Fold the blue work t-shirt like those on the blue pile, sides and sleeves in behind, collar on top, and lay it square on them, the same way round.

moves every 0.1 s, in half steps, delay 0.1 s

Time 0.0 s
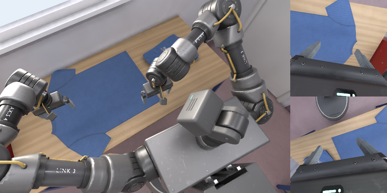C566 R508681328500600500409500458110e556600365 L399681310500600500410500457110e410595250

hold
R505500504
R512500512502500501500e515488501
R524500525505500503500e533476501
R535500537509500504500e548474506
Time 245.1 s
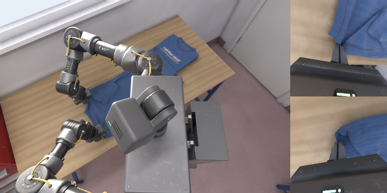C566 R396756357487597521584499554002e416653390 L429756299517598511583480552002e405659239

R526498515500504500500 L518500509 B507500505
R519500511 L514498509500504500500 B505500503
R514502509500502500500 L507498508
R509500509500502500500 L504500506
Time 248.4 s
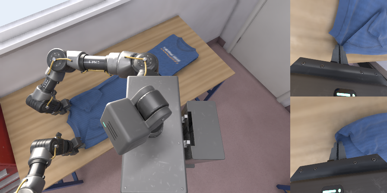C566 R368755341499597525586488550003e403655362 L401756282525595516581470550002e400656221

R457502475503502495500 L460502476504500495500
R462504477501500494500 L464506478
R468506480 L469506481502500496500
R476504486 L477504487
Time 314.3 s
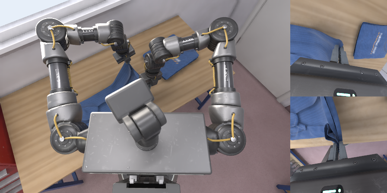C566 R495707351485597482584522549006e566624366 L467706397509597521585482549004e406620364

R463466475492500498500 L463468475503502488500
R466472479495500497500 L468472480503502490500
R473478482495500497500 L475476483503502493500
R478482485 L478482485503500495500
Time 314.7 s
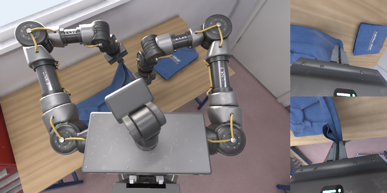C566 R489702347486597478585523548006e560621365 L461701393515596523584475548004e396619359

R486488489496500498500e482488496 L483488489502500496500
R490492493e487488496 L490492493
R495496497 L495496496
hold
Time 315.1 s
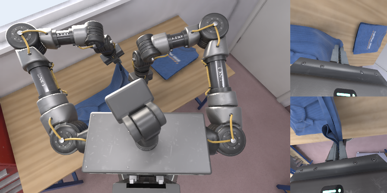C566 R486699345487596476585523547006e556619364 L458699391517596524584473547004e390618356

hold
hold
hold
L500500500501500498500
hold
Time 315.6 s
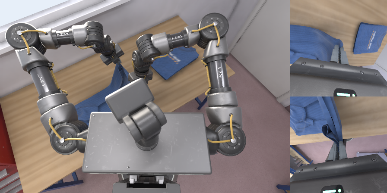C566 R486699345487596476585523547006e556619364 L458699391517596524584473547004e390618356

hold
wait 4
L504498502 B500500501
R503500504 L505498504500502500500 B499500503
R505500507500502500500 L507500508 B497500507
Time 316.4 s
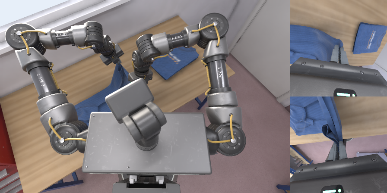C566 R486699345487596476585523547006e556619364 L458699391518595524584473547004e389618356

R506500510 L510500512500502500500 B495500511
R508498511500504500500 L513500515500502500500 B494500514
R512498512500504500500 L518498518500504500500 B494500516
R516500517500506500500 L524500523501506498500 B493500518
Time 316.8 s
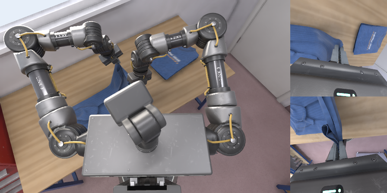C566 R485699345487596476584523548006e554619364 L456699390517596524583473549004e389619353

R521500521500506500500 L531500528501506498500 B492500520
R522500524500506500500 L534500530500506500500e534496517 B491500522
R524498523500508500500 L536498531500508500500e540494517 B491500523
R525500521500508500500 L538498532502510501500 B490500523
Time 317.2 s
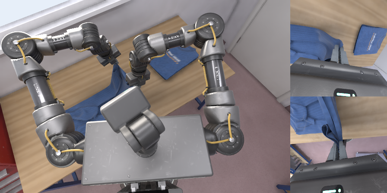C566 R483699345488596475583523550006e552619365 L453699390517596524582473550004e389618344

R529500523500510500500 L542500534503510499500 B491500522
R528500525500510500500 L544500533501508498500 B491500521
R529500523500510500500 L542498532500508500500 B492500519
R528500520500508500500 L541498529500508500500 B493500517
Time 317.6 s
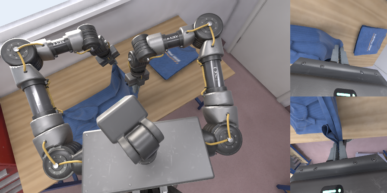C566 R482699344488596476583523550006e552620365 L452699389517595525582472550004e392619338

R525500517500508500500 L539498525502508501500 B494500515
R524500514500506500500 L536500522500508500500 B495500512
R520500510500506500500 L530500517500506500500 B497500508
R519500507500506500500 L525500512501504498500 B498500504
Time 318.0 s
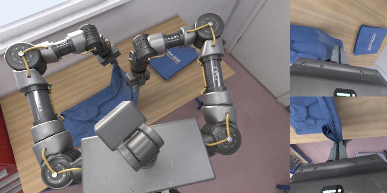C566 R483699344488596476584523549006e553620366 L454699390517596524583473549004e397619335

R514500503 L521500508501504498500 B499500502
R513500500500504500500 L521500503500504500500 B500500502
R512498499 L519500502500504500500 B500500504
R511498501 L514500503 B500500508
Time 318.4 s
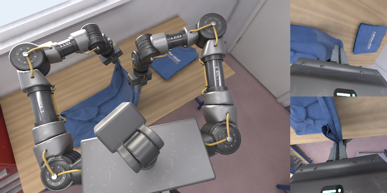C566 R485699345487596476585523548006e555620366 L457699391518595524583473548004e398620335

R509500500500502500500 L513500504500502500500 B500500511
R509500500500504500500 L515500505500504500500 B500500513
R513500502498504499500 L520500505500506500500 B500500515
R519498502498506499500 L528498507 B500500518
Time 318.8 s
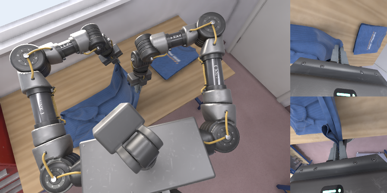C566 R484699344487596476584523549006e553621368 L455699390517596524583473549004e399620333

R523500502500506500500 L533498509501506498500 B500500520
R526500501500508500500 L538500509501508498500 B500500521
R528500502500508500500 L539500510502508501500 B500500522
R530500503500508500500 L545500513502508501500 B500500523
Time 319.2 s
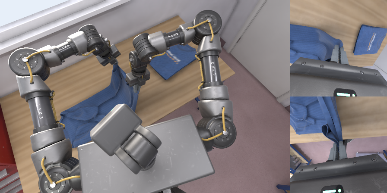C566 R483699344488596475583524550006e551621372 L453699389517595524582472550004e399620329

R533500505500508500500 L547498514500508500500 B500500524
R533500505500510500500e538496499 L548498515500510500500e544496515 B500500523
R535498506500510500500 L550498516500510500500e547496514 B500500523
R536498504500510500500 L551500514500510500500e547498514 B500500523
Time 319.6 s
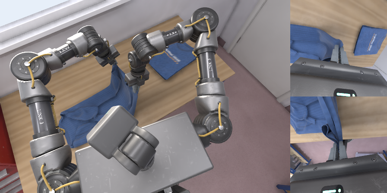C566 R482699344488596475583524550006e550621376 L452699389516596524582473550004e402620325

R534500503500510500500 L551500514501510498500 B500500521
R534500503500510500500 L548500515503510499500 B500500519
R531500504500510500500 L547498514502510501500 B500500518
R530500503498508499500 L543500512500508500500 B500500516
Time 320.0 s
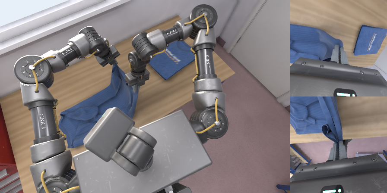C566 R483699344487596476583524550006e550621380 L453699389517595525582473550004e406621322

R528500502498508499500 L539498510500508500500 B500500514
R525500503500506500500 L535500510500506500500 B500500511
R521500502500506500500 L531498509500506500500 B500500509
R517498502500504500500 L527500509501506498500 B500500505
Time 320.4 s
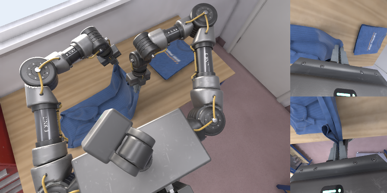C566 R484699344487596475584524549006e550622381 L454699390517596524583473549004e409621321

R515498501500504500500 L522500506
R513500502 L518500504500504500500
R509500500500502500500 L512498503
L505498503
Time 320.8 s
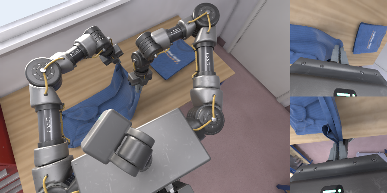C566 R486699345487596476585524548006e553622382 L458699391518595524584473547004e414621322

R503500499500502500500
L501500498
hold
hold
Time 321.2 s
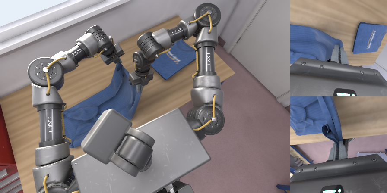C566 R487699345486596476585524547006e554622382 L458699391518596524584473547004e414621322

hold
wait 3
R495496496 L495496497
R490492493 L490492493
R481488489503500499500 L482488487
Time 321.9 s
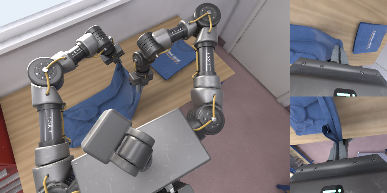C566 R486699344486596476585524547006e553622381 L458698390517596524584473547004e413621321

R473484482 L473484482498500499500
R461478475504498500500 L462478477496500498500
R455474469504498500500 L456474472
R448472466505500498500 L450474467496500500500
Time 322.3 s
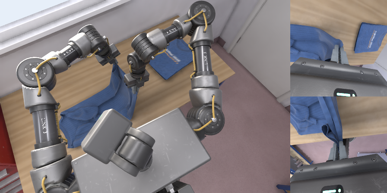C566 R479695340487597478585522548006e544618380 L451695386518596522584473547004e406618319

R442472463505500498500 L442474463496500500500
R441474460505498498500 L441476460496500500500
R441478460505498498500 L441478460496498500500
R441482460505498498500e422470469 L441482460496498500500
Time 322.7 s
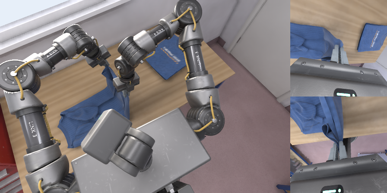C566 R468690333489598482585519549006e529612376 L440690379518596520584475548004e395614313

R441486462505500498500 L441486462496500500500
R442490463505500498500 L441492462496500498500
R442494463 L441496460
R441498462503498499500 L441498460500500496500
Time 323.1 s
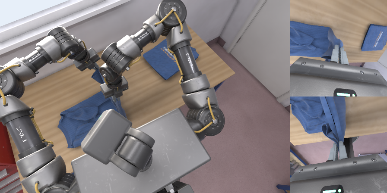C566 R457688326490598485585516550006e514608370 L428688372518597518583475549004e384613307

R441500460 L442500463503500495500
R441504460501500498500 L441504462505500494500e432504447
R441506460 L441506462505500494500
R441508460 L441508460506502492500
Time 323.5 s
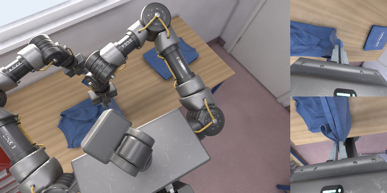C566 R445689318492599486585514551006e501608363 L417689364522595521582471549004e371614297

R443508461 L443508461506502492500
R446512465498500499500 L447512463507502495500
R449514468 L451514467506500496500
R458514473 L458514473504500495500
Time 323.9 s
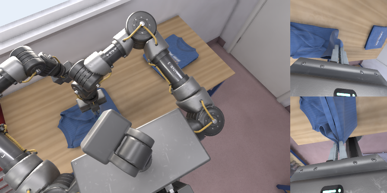C566 R434691311492599485585514550006e490610356 L406691357526593525582465546004e359617286

R468512478 L466510479
R478508485 L477508484502500496500
R486504491500500500500 L487506489
R493502497 L494502495
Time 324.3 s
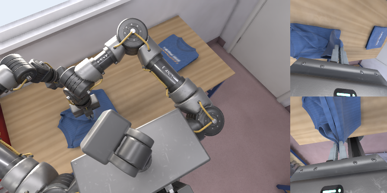C566 R429693308492599485585514550006e485612352 L401693354528593526581463546004e355620281

L498500499
hold
hold
hold
hold
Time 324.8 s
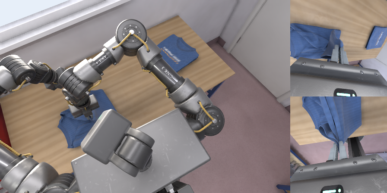C566 R428693308493599485585514551006e484612351 L400693354528592526581463546004e354620280

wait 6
L502500501
R502500501 B500500502
L504500502 B500500504
R504500502500502500500 L505498503502502501500 B500500506
R504500502 L506498505 B500500508
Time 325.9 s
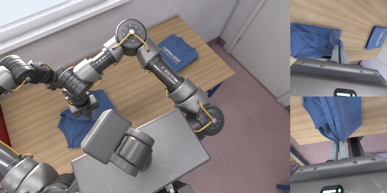C566 R428693308493599485585514551006e484612352 L400693353528593526580463546004e354620280

R505498504500502500500e506490501 L508498506500502500500 B500500510
R507498508500502500500e507492503 L511500510501502498500 B500500511
R509500509500504500500 L514500513501504498500 B500500513
R511502510500504500500 L518500518500506500500 B500500514
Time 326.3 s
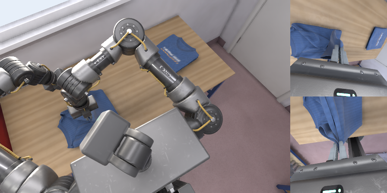C566 R427693307493599485584514552006e482611352 L399693352527592527580463547004e354620277

R512500512500506500500 L520500519500506500500 B500500516
R514498516500506500500 L523500520500506500500 B500500517
R514498516500506500500 L525498521500506500500 B500500518
R516500517500506500500 L528498525500508500500 B500500519
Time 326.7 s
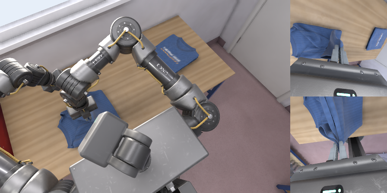C566 R427693306493599485584514553006e479611354 L397693351527592527579463548004e355620275

R517500519500508500500 L529500527500508500500 B500500521
R517500519500508500500 L531500528501508498500 B500500522
R519498520500510500500 L533500529502508501500 B500500522
R521500521500510500500 L536498531502508501500e527492535 B500500523
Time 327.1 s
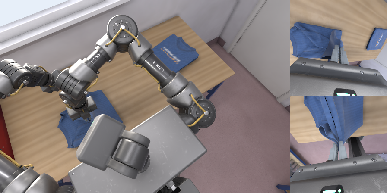C566 R426693305493599485583514554006e475612357 L396693350527592527579463549004e358620272

R522500524501510498500 L537500534500510500500 B500500524
R522500524501510498500 L539498534500510500500 B500500525
R522500524500510500500 L536500535501510498500 B500500524
R522500524500510500500 L538498536501510498500 B500500524
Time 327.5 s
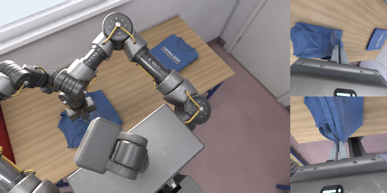C566 R426693305493599485583514554006e471612360 L396693349526593527579463549004e362619270

R523500527500510500500 L540500537500510500500 B500500525
R523498527500510500500 L542500538500510500500 B500500525
R523498527500510500500 L541500535500510500500 B500500524
R524500525500510500500 L540500537500510500500 B500500524
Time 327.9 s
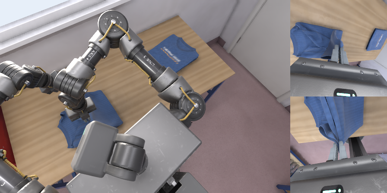C566 R426693305493599485583514554006e467612363 L396693349527592527578463550004e367619269

R524500525500510500500 L540500537502510501500 B500500523
R524500525500510500500 L540500537503510499500 B500500523
R523500527500512500500 L538498536501512498500 B500500522
R521500526500510500500 L537498534500510500500 B500500521
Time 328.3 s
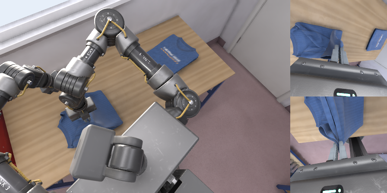C566 R426693305493599485583514554006e464612365 L396693349526592528579463549004e370619268

R522500524501510498500 L537498534500510500500 B500500520
R520500523501508498500 L535500533502508501500 B500500519
R519500520500508500500e522494519 L532500531500508500500 B500500518
R517498519500508500500 L531500528500508500500 B500500517
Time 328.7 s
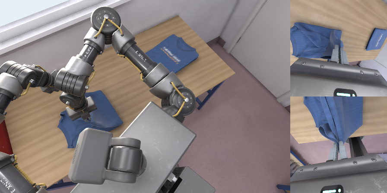C566 R426693305493599485583514554006e460612368 L397693350527592528579463549004e376620268

R517498519500508500500 L529498527500508500500 B500500515
R518500518500508500500 L528500525500508500500 B500500513
R516500517500508500500 L526500524500508500500 B500500512
R513500515500506500500 L523500520500506500500 B500500511
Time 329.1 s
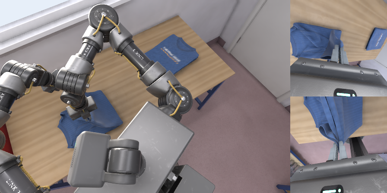C566 R427693306493599485584514553006e459612370 L398693351527592527580463548004e381620269

R511500514500506500500 L520498519500504500500 B500500509
R511500510 L517498515500504500500 B500500507
R509500509500504500500 L515500514500504500500 B500500505
R507498508 L514500511 B500500503
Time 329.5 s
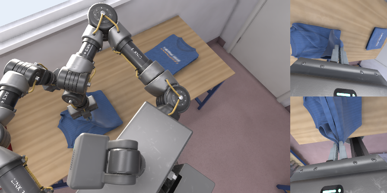C566 R428693306493599485584514552006e458612371 L399693352527593526580463547004e385620270

R505500507500504500500 L511500510501502498500
R505500504 L508500506503502499500
R504500502 L505500504
R504500502 L505500504500502500500
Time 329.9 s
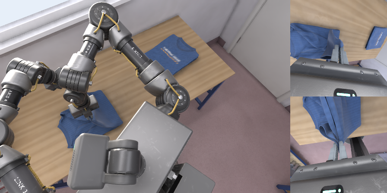C566 R428693308492599486585514551006e459612372 L400693353528592527580462546004e385620271

hold
hold
hold
hold
